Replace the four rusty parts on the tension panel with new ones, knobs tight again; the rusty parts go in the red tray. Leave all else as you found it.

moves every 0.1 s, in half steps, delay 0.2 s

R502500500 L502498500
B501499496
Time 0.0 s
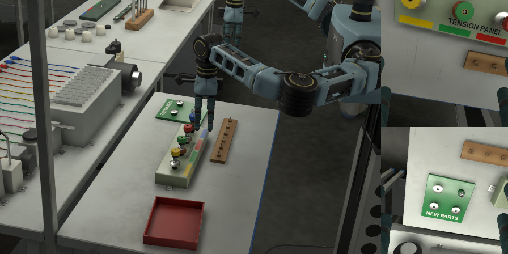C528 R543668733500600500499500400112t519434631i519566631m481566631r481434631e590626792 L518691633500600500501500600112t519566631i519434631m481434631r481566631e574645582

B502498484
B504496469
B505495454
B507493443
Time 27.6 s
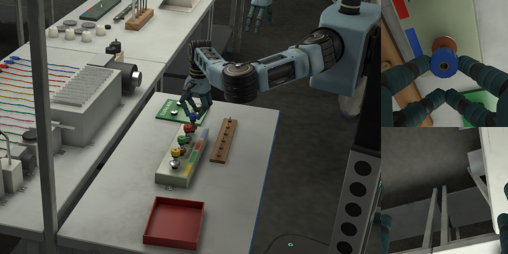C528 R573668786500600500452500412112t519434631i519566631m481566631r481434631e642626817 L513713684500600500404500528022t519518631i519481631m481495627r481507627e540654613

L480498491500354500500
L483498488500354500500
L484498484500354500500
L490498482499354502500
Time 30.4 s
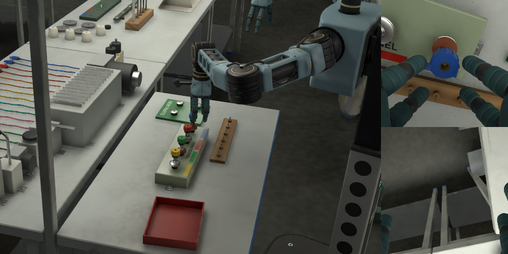C528 R573668786500600500452500412112t519434631i519566631m481566631r481434631e642626817 L517713679500600500504500600034t519525631i519475631m481476631r481524631e543652607

L485498482500646500500e501492496
L484498486500646500500t500495500i500505500m500505500r500495500
L482500492500646500500t500490500m500509500
L480500495500638500500t500496500i500505500m500504500
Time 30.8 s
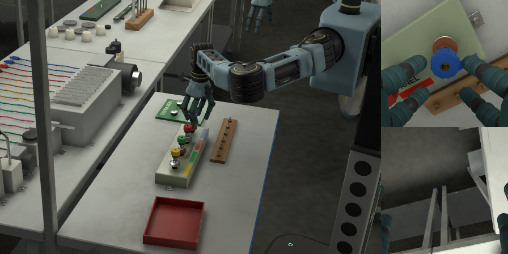C528 R573668786500600500452500412112t519434631i519566631m481566631r481434631e642626816 L515713676500600500583500555033t519525631i519475631m481476631r481524631e545649605

L485498499500600500500t500501500i500505500m500504500r500495500
L492498499499556502500i500501500m500503500r500496500
Lt500499500i500501500m500500501r500499500
Lt500492498i500508497m500506498r500494498
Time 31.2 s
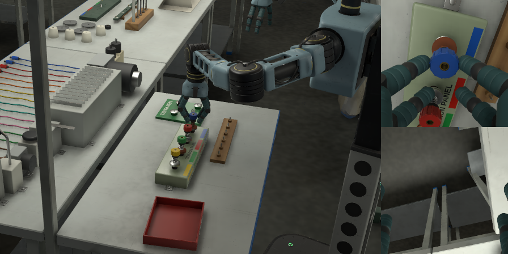C528 R573668786500600500452500412112t519434631i519566631m481566631r481434631e642626816 L512713675500600500599500488026t519521631i519480631m481482631r481518631e544649606

Lt500487496i500515494m500513495r500487495
Lt500485495i500520492m500518492r500483493
L505498498500474500500t500487495m500513494
L513498498500430500500t500486495i500520492m500508496
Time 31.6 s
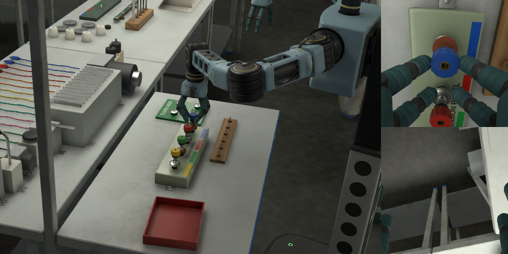C528 R573668786500600500452500412112t519434631i519566631m481566631r481434631e642626816 L511713675500600500599500483023t519519631i519481631m481490628r481510628e544650606

L519500500500390500500
L522500503500366500500
L523500508502358501500
L521498514502354501500
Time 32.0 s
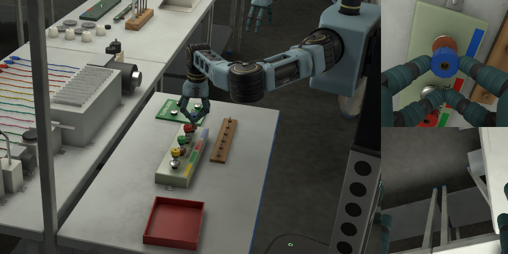C528 R573668786500600500452500412112t519434631i519566631m481566631r481434631e642626816 L513713675500600500597500523022t519519631i519481631m481494627r481506627e545650605

L517498517502354501500e492498512
L512498519501354498500e492502512
L509498522501354498500e487502519
L505498523500354500500
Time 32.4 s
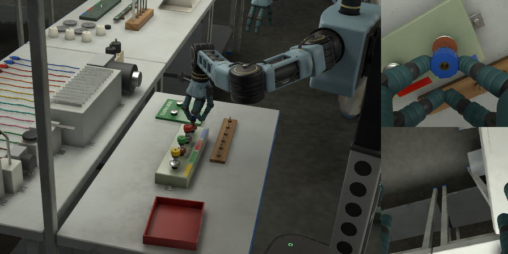C528 R573668786500600500452500412112t519434631i519566631m481566631r481434631e642626816 L516713677499600500549500587022t519519631i519481631m481494627r481506627e544650606

L499498521500354500500
L495498521500354500500
L491498520500354500500
L486498516500354500500
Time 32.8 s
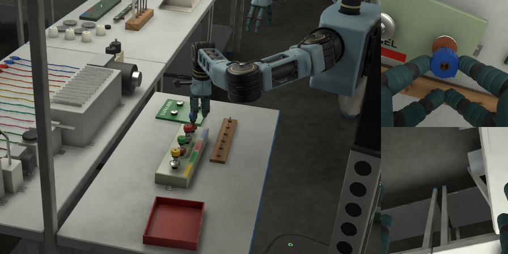C528 R573668786500600500452500412112t519434631i519566631m481566631r481434631e642626816 L517713681500600500469500595022t519519631i519481631m481494627r481506627e542651609

L483498513500354500500
L480498508499356502500
L480498504499356502500
L479498499499354502500e495500509
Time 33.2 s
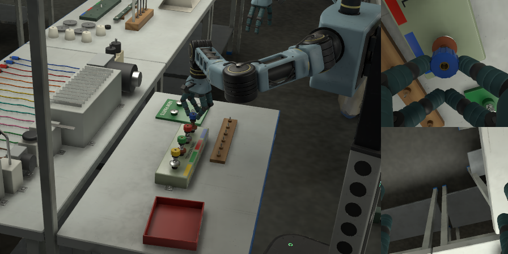C528 R573668786500600500452500412112t519434631i519566631m481566631r481434631e642626816 L514713683501600500413501550022t519519631i519481631m481494627r481506627e541653612

L479498495500354500500
L481498489502354501500
L484500486500356500500
L487500483500356500500
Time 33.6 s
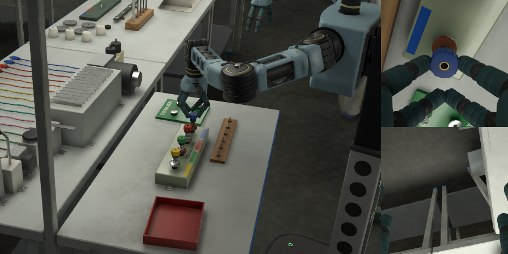C528 R573668786500600500452500412112t519434631i519566631m481566631r481434631e642626817 L510713684500600500409500460022t519519631i519481631m481494627r481506627e540653613

L490498480500354500500
L495498477500354500500
L498496480500380500500
L502492488500424500500
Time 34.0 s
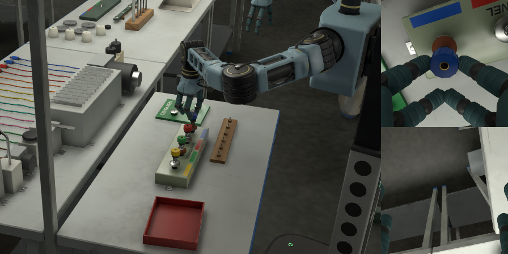C528 R573668786500600500452500412112t519434631i519566631m481566631r481434631e642626817 L508713681500600500468500405022t519519631i519481631m481494627r481506627e541654611

L502490494
hold
hold
hold
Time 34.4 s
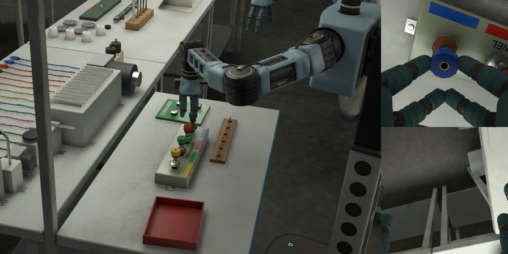C528 R573668786500600500452500412112t519434631i519566631m481566631r481434631e642626817 L507712679500600500511500401022t519519631i519481631m481494627r481506627e542654610

hold
L503486499
L504474501500506500500
L510466508500538500500e494484506
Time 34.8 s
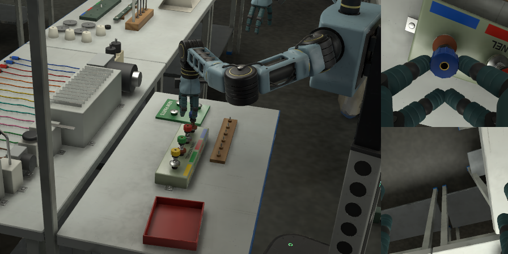C528 R573668786500600500452500412112t519434631i519566631m481566631r481434631e642626817 L507711679500600500511500401022t519519631i519481631m481494627r481506627e542654610

L517466517500576500500
L529474525500606500500
L541484529500618500500
L549496530500622500500
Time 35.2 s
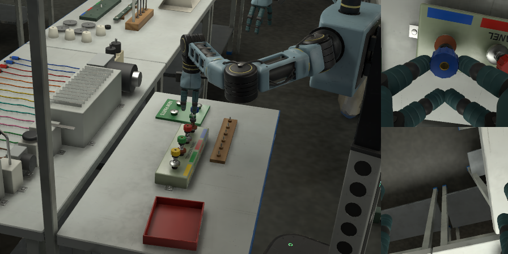C528 R573668786500600500452500412112t519434631i519566631m481566631r481434631e642626817 L509706681500600500478500402022t519519631i519481631m481494627r481506627e541651611

L554502527500622500500
L557506526500622500500
L560508523500622500500
L560508521500622500500
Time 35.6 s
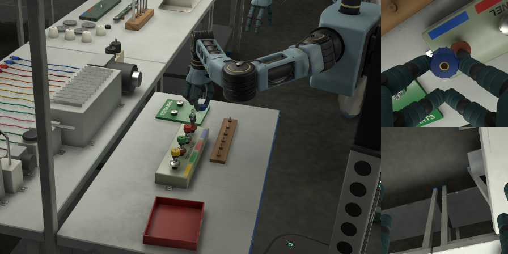C528 R573668786500600500452500412112t519434631i519566631m481566631r481434631e642626817 L518706686500600500420500440022t519519631i519481631m481494627r481506627e540652613

L562510517500622500500
L561510513500622500500
L560510510500622500500e497496501
L559510506500622500500
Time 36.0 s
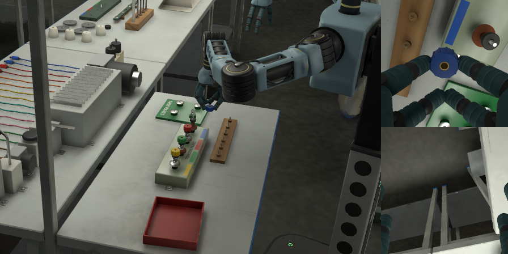C528 R573668786500600500452500412112t519434631i519566631m481566631r481434631e642626817 L527708689500600500400500505022t519519631i519481631m481494627r481506627e540653613

L558510503500622500500
L557510501501622498500
L554510498501622498500
L550512496500622500500
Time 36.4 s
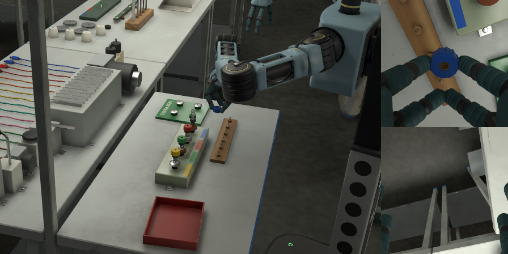C528 R573668786500600500452500412112t519434631i519566631m481566631r481434631e642626817 L537710690499600500427500569022t519519631i519481631m481494627r481506627e540653613

L544516494500622500500
L537522492500620500500
L527526490500610500500
L518518491500578500500
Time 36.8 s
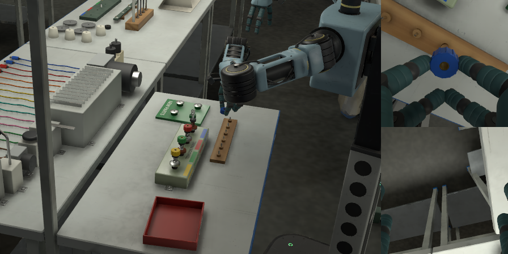C528 R573668786500600500452500412112t519434631i519566631m481566631r481434631e642626817 L544712689500600500489500599022t519519631i519481631m481494627r481506627e540654613

hold
hold
L503500499
hold
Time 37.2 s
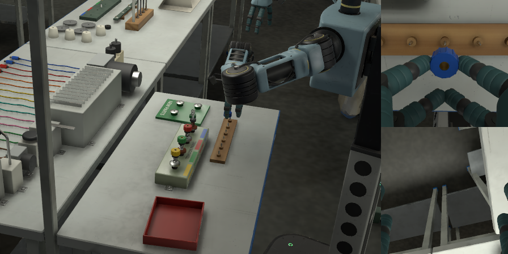C528 R573668786500600500452500412112t519434631i519566631m481566631r481434631e642626817 L546715688500600500522500597022t519519631i519481631m481494627r481506627e541654612

hold
L500516500
L500534500
L500550500
L500558500
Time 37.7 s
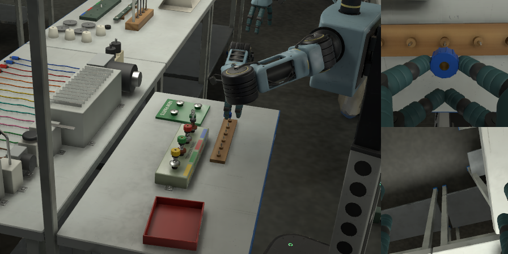C528 R573668786500600500452500412112t519434631i519566631m481566631r481434631e642626817 L546717688500600500522500597022t519519631i519481631m481494627r481506627e541655612

L502558501e499516508
L503554499e499514508
L503544499e500512506
L503532499e499506504
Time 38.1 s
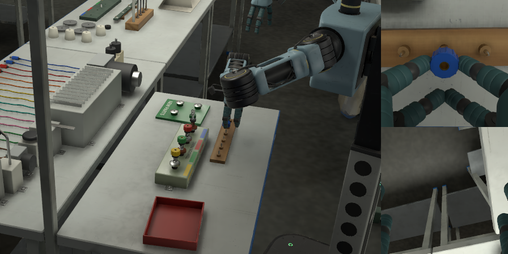C528 R573668786500600500452500412112t519434631i519566631m481566631r481434631e642626817 L546727689500600500522500597022t519519631i519481631m481494627r481506627e541658614

Le499504504
hold
hold
hold
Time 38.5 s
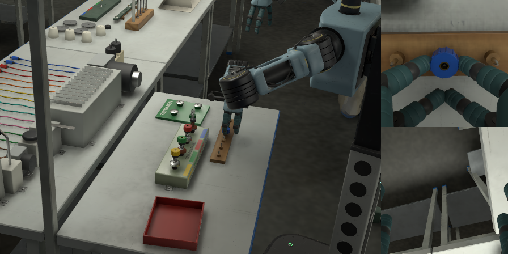C528 R573668786500600500452500412112t519434631i519566631m481566631r481434631e642626816 L546731689500600500522500597022t519519631i519481631m481494627r481506627e541659614

Lt500490497i500516494m500505498r500495498
Lt500497499i500506498m500502499r500498499
Lt500501500i500499500m500499500r500501500
L501496498t500503500i500497500m500497500r500503500
L501482498t500505500i500495500m500495500r500505500
L499462497t500502500i500498500m500493501r500507501
L487444494t500499500i500501500m500492502r500508502
L467432486t500498500i500502500m500491503r500508503
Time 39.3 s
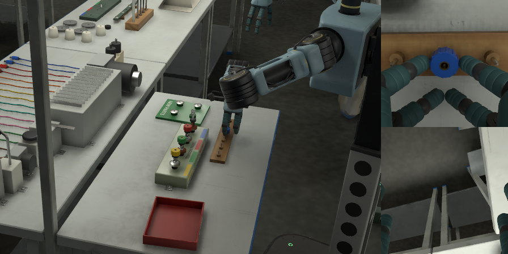C528 R573668786500600500452500412112t519434631i519566631m481566631r481434631e642626817 L546729689500600500522500597030t519523631i519477631m481491627r481510627e541658614

L434426477t500499500m500492503r500507503
L406424465r500506502
L393428461m500496501
L391436460
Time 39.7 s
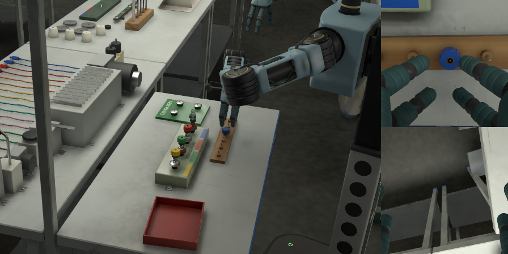C528 R573668786500600500452500412112t519434631i519566631m481566631r481434631e642626816 L539718686500600500522500597027t519522631i519478631m481481630r481519630e542653609

L406454465
L425476472
L452508481
L474532491
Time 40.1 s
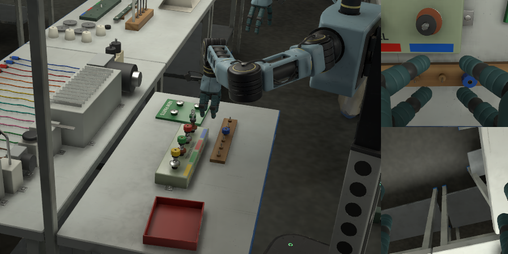C528 R573668786500600500452500412112t519434631i519566631m481566631r481434631e642626816 L522709680500600500522500597027t519522631i519478631m481479630r481521631e544649606

L489548496
L498548499
L501534498
L503518499
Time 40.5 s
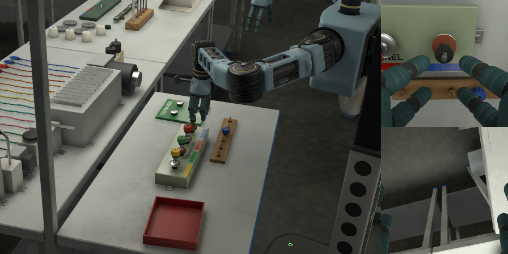C528 R573668786500600500452500412112t519434631i519566631m481566631r481434631e642626816 L517714678500600500522500597027t519522631i519478631m481479630r481521631e544651607

hold
hold
hold
Lt500495500i500506500m500504500r500495500
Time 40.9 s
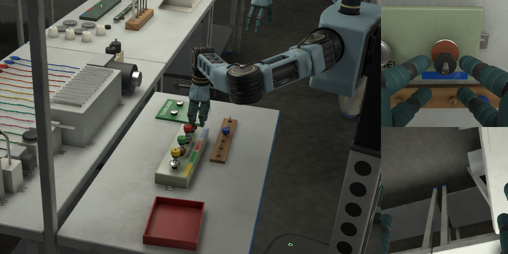C528 R573668786500600500452500412112t519434631i519566631m481566631r481434631e642626816 L517717678500600500522500597027t519522631i519478631m481479630r481521631e544652607

Lt500498500i500502500m500501500r500499500
Lt500496499i500507498m500506499r500494499
Lt500496500i500505500m500503500r500496500
Lm500503501
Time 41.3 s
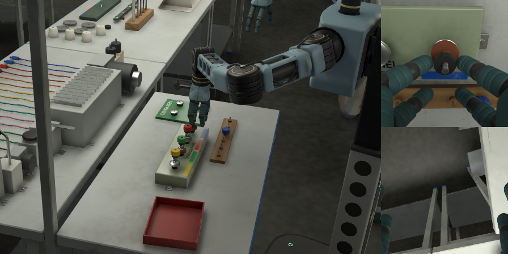C528 R573668786500600500452500412112t519434631i519566631m481566631r481434631e642626816 L517717678500600500522500597021t519519631i519482631m481481630r481519631e544652607

Lt500502501i500498501m500503501r500497501
Lm500503501r500497501
Lm500504501r500496501
Lt500496499i500506498m500503499r500497499
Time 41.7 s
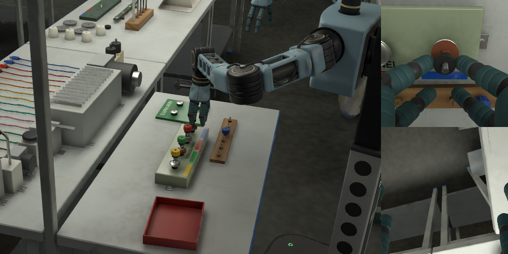C528 R573668786500600500452500412112t519434631i519566631m481566631r481434631e642626816 L517717678500600500522500597021t519519631i519482631m481485631r481514631e544652607

Lt500492498i500511497m500507497r500493497
Lt500494500i500505500m500502500r500499500
Lt500499499i500502499m500503499r500497499
Lt500496498i500507497m500506498r500494498
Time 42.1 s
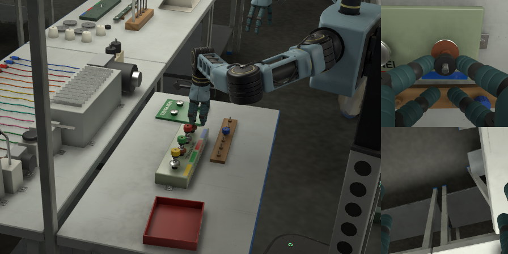C528 R573668786500600500452500412112t519434631i519566631m481566631r481434631e642626816 L517717678500600500522500597017t519517631i519484631m481490630r481509630e544652607

Lt500495497i500510496m500508497r500492497
L503492499t500494498r500493497
L503478499
L502464501
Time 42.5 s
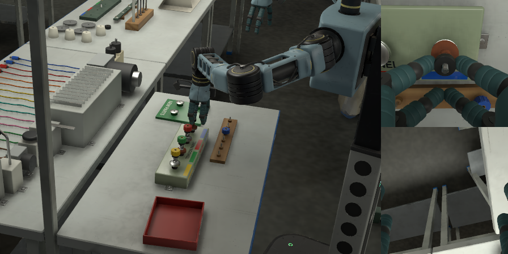C528 R573668786500600500452500412112t519434631i519566631m481566631r481434631e642626816 L517717678500600500522500597016t519517630i519485631m481493629r481506629e544652607

L502452501
L507450498t500497499i500506498m500502499r500498499
L513456494t500498500i500504499m500500501r500500501
L529472485
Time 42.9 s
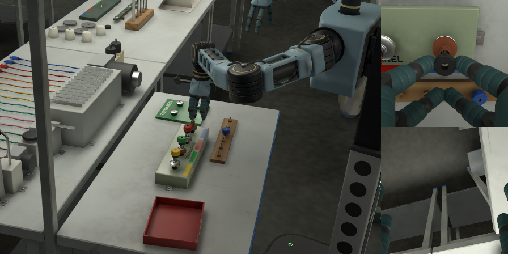C528 R573668786500600500452500412112t519434631i519566631m481566631r481434631e642626816 L517710678500600500522500597016t519516630i519484631m481493629r481506629e544650606

L545492473
L570516459m500501499
L588534448
L594546444
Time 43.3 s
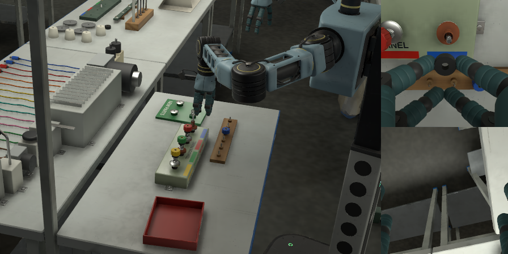C528 R573668786500600500452500412112t519434631i519566631m481566631r481434631e642626816 L523708675499600500522500597017t519517631i519484631m481492630r481507630e547648602

L588548448
L571546459t500496498i500506498m500502499r500498498
L550542473i500507498r500497498
L529532485m500503499
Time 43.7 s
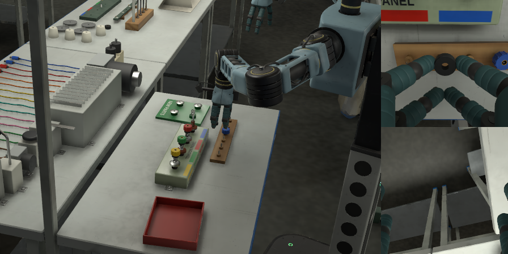C528 R573668786500600500452500412112t519434631i519566631m481566631r481434631e642626816 L537716666499600500522500597017t519517631i519484631m481493629r481507630e556646593

L515518493t500496499
hold
hold
L503500499
